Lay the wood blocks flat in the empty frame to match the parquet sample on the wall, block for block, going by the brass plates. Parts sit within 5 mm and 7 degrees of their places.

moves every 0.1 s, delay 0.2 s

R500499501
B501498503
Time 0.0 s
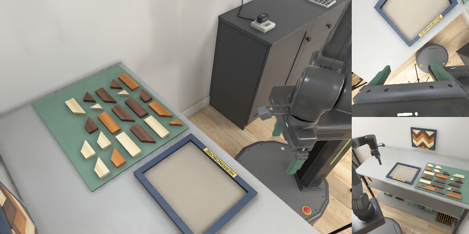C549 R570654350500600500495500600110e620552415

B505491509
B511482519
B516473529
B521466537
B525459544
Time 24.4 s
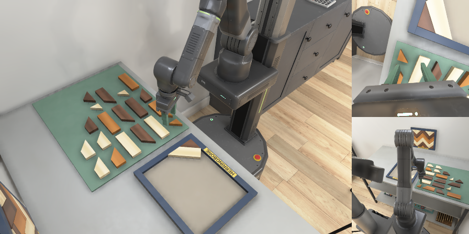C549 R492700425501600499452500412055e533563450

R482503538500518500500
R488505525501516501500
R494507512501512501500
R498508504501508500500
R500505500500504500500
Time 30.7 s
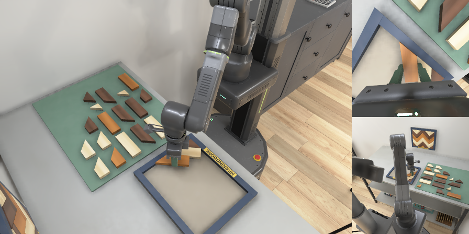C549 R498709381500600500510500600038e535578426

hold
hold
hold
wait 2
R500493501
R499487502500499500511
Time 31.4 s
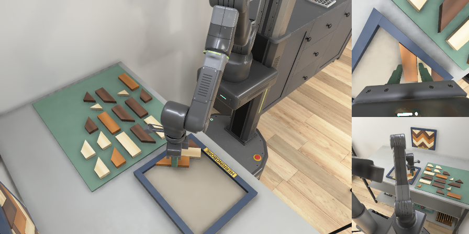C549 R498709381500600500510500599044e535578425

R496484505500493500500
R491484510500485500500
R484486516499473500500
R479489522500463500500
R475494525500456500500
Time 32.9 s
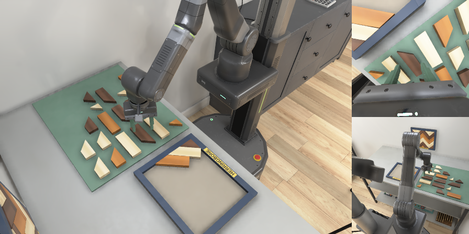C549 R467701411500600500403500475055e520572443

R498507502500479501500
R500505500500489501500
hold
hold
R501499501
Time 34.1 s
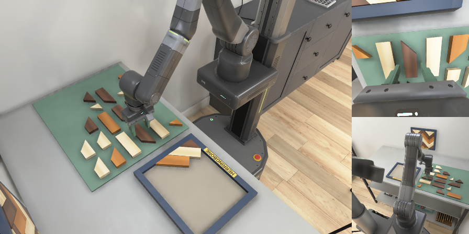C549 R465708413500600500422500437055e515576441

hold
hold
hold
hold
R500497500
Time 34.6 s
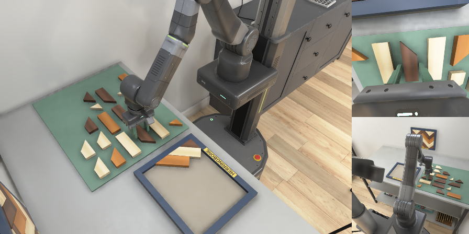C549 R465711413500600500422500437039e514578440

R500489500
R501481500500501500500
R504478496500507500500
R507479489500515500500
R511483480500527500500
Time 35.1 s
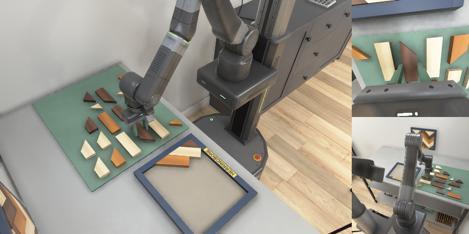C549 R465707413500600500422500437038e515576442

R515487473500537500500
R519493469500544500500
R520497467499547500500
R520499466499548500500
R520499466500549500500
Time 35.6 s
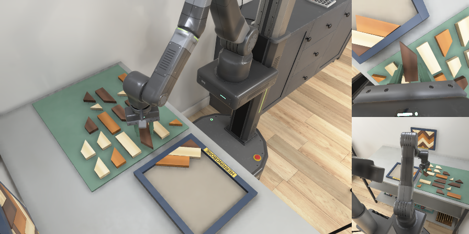C549 R472699401500600501401500488038e523573439

R520500466500549500500
R520500466499549500500
R519500468499549500500
R517500471499548500500
R513503478500546500500
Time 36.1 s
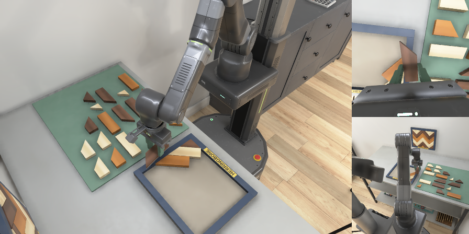C549 R482699382500600500430499571038e529576430

R508506486500542500500
R504509494499532500500
R501510499499521500500
R500509502499510500500
R500507502500503500500
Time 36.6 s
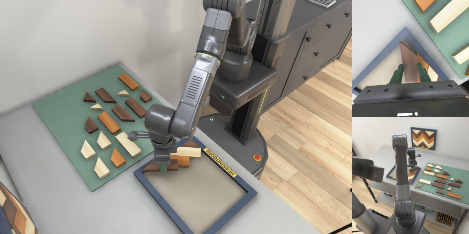C549 R488702371500600501501499600038e532581424

hold
hold
hold
R500504501
R500509501
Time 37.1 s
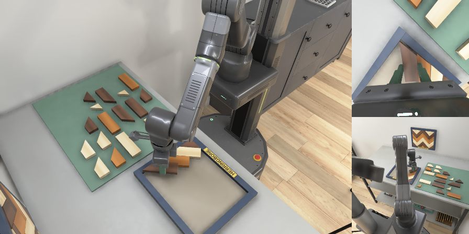C549 R488705371500600500510500600038e531582423

R498509503
R495505504
R496502504
R499501502500500500510
R499501502500500500506
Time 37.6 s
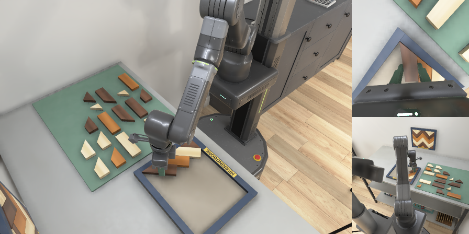C549 R487709372500600500510500600038e530584421

hold
hold
hold
hold
hold
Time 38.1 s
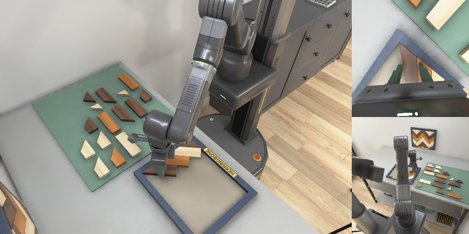C549 R487709372500600500510500600044e529584421

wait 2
R501494501
R499488501500501500511
R492483501500503500500
R482482502500506500500
R468484502500511500500
R456488502499515500500
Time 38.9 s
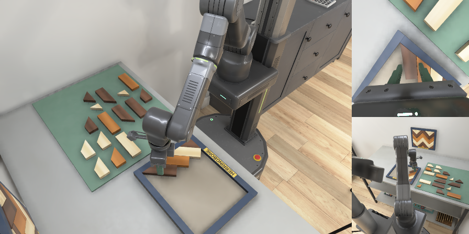C549 R486706372500600500511500599044e529583423

R449494502500517500500
R446498502500518500500
R445499501500519501500
R445499502500519501500
R448500502500519500500
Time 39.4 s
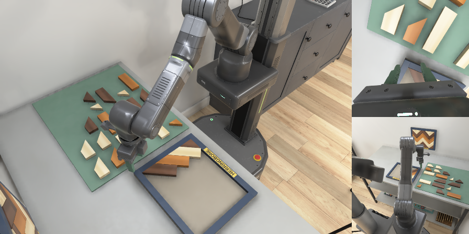C549 R462700373501600500538500592055e517588424

R452501502500519500500
R464503501499518501500
R477505501499516501500
R489506501500512501500
R497507501500508500500
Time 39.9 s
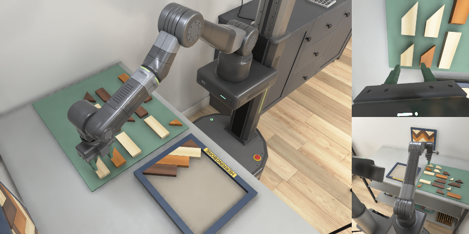C549 R437701373501600500566499575055e502603424

R501504500500504500500
hold
hold
R501500501
hold
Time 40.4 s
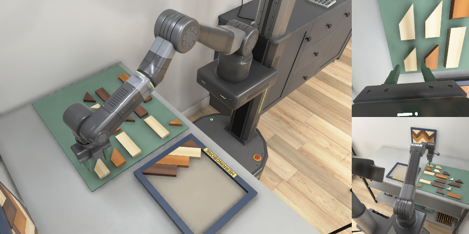C549 R433704373500600500578500563055e500606423

hold
hold
R501499500
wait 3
R501509501
R501518501
R501518500
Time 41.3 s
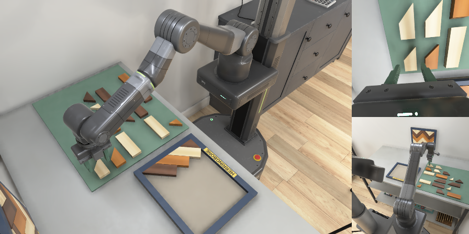C549 R433704373500600500577500563055e500606423

R501510500500500501474
hold
hold
R500499501
R500498501
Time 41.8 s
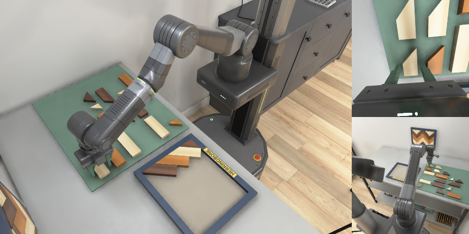C549 R433711373500600500577500563043e500609422

R500490501
R502480501499499500500
R510476499499496500500
R521478496500493500500
R538483492501487500500
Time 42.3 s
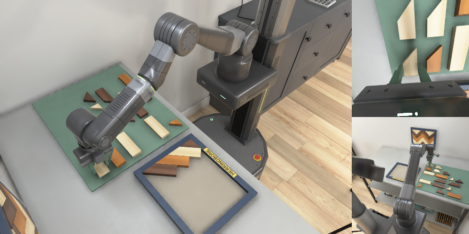C549 R433707373500600500577500564038e500607423

R553488489500482500500
R562493487500479500500
R565497487500477499500
R563499487500477499500
R557500488500477499500
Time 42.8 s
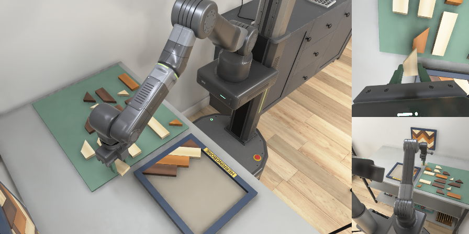C549 R455699368499600500557501582038e514593422

R544503492500478500500
R529506495500480500500
R514509498500485499500
R504511500500490499500
R499510502
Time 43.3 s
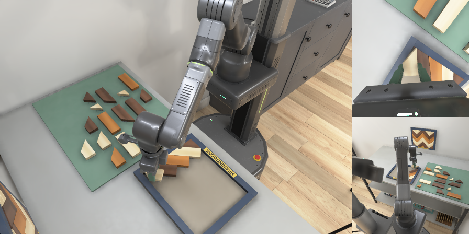C549 R481700362499600500522500597038e529586420

R499506502
R500502501
hold
hold
hold
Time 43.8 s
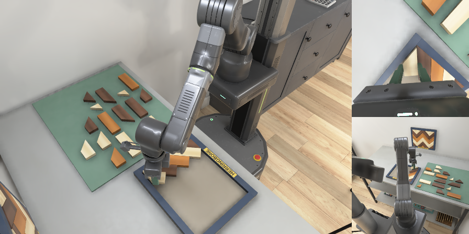C549 R483705362500600500510500599038e528589418

hold
hold
R500499502
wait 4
R501501501500499500500
R501504501
R500506502
R497506503
R495505504
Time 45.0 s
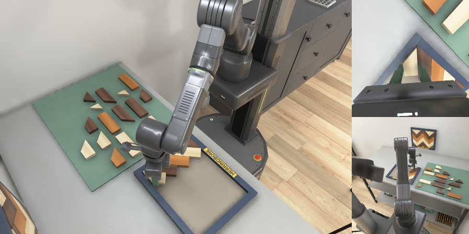C549 R483706362500600500509500600038e528589418

R497503503
R500500502500500501510
R500500502500500501506
hold
hold
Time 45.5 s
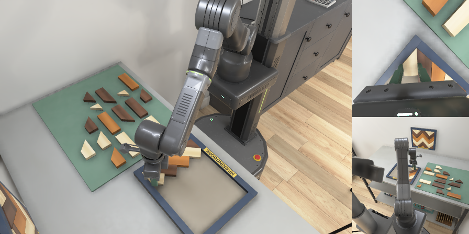C549 R482709362500600500509500600038e527590417

hold
hold
hold
hold
R500493501
R500487502500499500500
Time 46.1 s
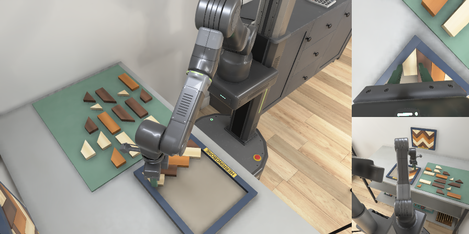C549 R481709363500600500509500600044e527590417

R497483510500494500500
R493483520500486499500
R487485535499475499500
R483490548500466500500
R480494556500460500500
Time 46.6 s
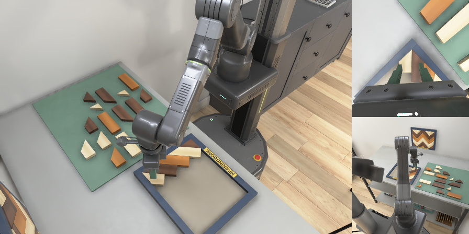C549 R479702368500600500494500600044e527586421

R479497558500457500500
R478499560500456500500
R478499560500456501500
R478499560501456501500
R478499560501455500500
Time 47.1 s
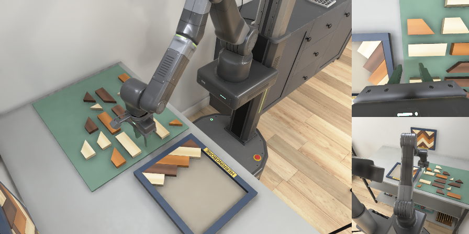C549 R469700396500600499432501573044e521576436

R478500560501455500500
R478500559500456500500
R479499559500456500500
R479499559500455501500
R479499559500455501500
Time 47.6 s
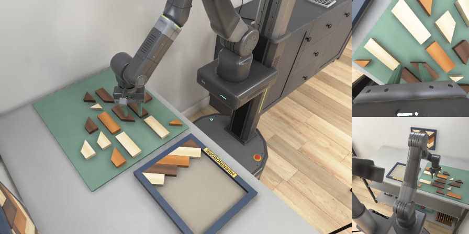C549 R456700431501600499400501491044e513571452

R479500559501456501500
R479500557501456501500
R481501551501456500500
R486503538501458500500
R492505525500461501500
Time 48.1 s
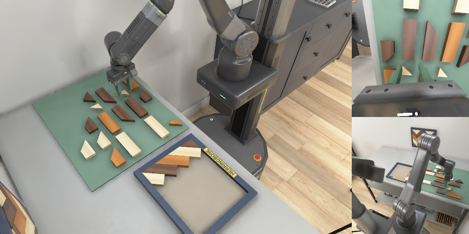C549 R445700463500600499439500421044e505570468

R497506512500470501500
R500507504500481500500
R501505500501490500500
hold
hold
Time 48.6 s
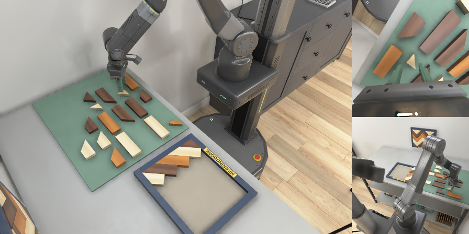C549 R441704472501600500490500401044e499573474

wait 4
R502500499
hold
hold
R501499500
hold
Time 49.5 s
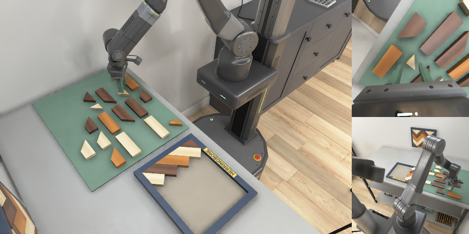C549 R442704472500600500491500400044e499573473

R501504500
R501514500500501500500
R501518500
R501513500
R502506500499500501473
R502502500
R501500501500500500500
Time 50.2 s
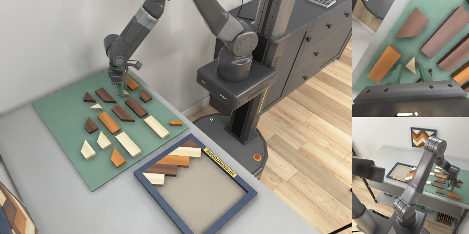C549 R441710472500600500490500400044e496576472

hold
hold
hold
hold
hold
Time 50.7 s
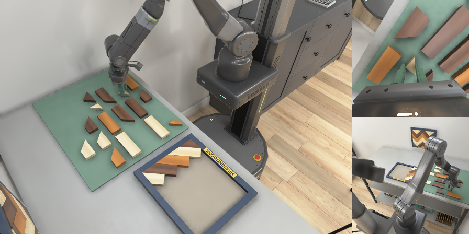C549 R442711472500600500490500400026e495577472

R501494499
R501485500
R503478495500501500500
R507477486500503500500
R512481471500505500500
R518485456500507500500
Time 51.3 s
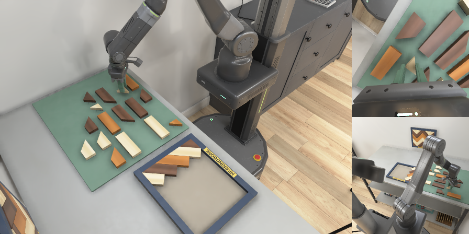C549 R442704471500600500489500401026e499574472

R522490445500509500500
R525495439500510500500
R526499437500511500500
R526499436499511500500
R526499436499511500500
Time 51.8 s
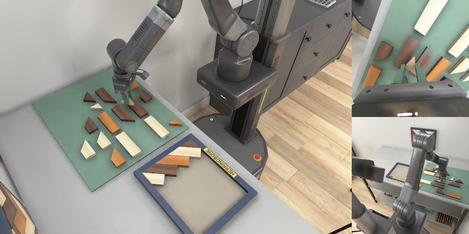C549 R452699443500600501473501404026e509570461

R526500437499511500500
R525500437499511500500
R525499437499511500500
R525499436500511500500
R525499437500511499500
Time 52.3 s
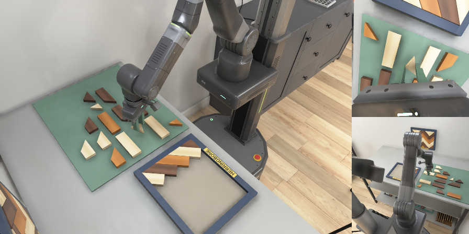C549 R466699408500600500454500411026e518572444

R525500437499511499500
R525499437499511500500
R525500439499511500500
R524500443499511500500
R519502453499510500500
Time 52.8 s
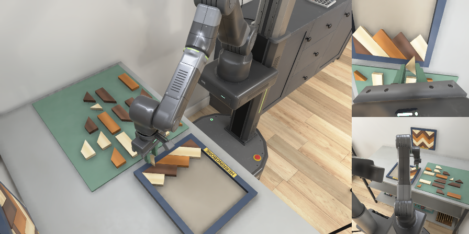C549 R479699373500600501436500423026e526580427

R513505467499510500500
R507508481499508500500
R503509493500506500500
R501509500500503500500
R500508502
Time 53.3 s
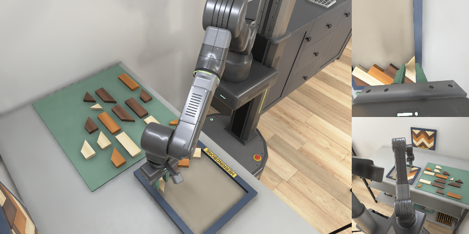C549 R487702353500600500424500435026e531590416

R500505502
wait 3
R500499501
hold
R499499502
hold
hold
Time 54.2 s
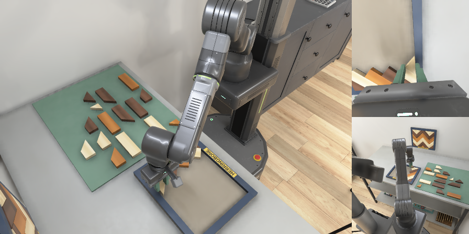C549 R487705354500600500423500436026e531592414

hold
R500503502500501500500
R499507502
R496508503
R495505503
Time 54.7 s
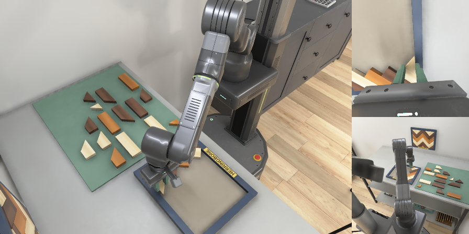C549 R486706354500600500422500437026e531592414

R497502502
R499501501499500500510
R499500501499500500507
hold
hold
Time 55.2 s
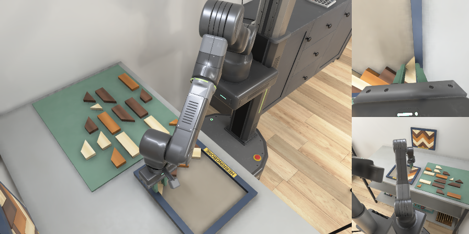C549 R485709355500600500423500437026e529594413

hold
hold
R501499501
hold
hold
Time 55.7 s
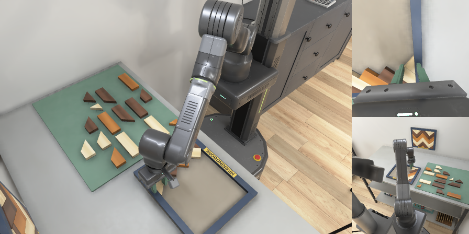C549 R485709355500600500423500437033e529594413

hold
R500493502
R499487503500500500522
R496483510
R491483520
R483485536
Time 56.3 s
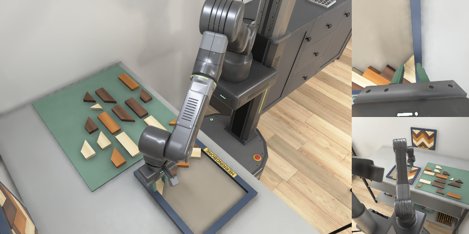C549 R485706355500600500423500437033e529592414

R476489549
R472494557
R470497560
R470499561
R470499561
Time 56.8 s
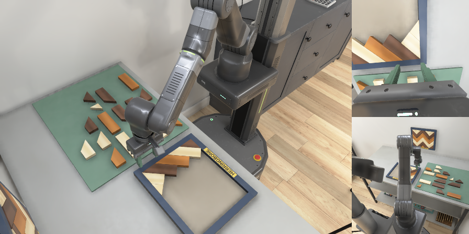C549 R473700378500600499422500437055e524582426

R470499561
R470499561
R470500561
R470500560
R472500558
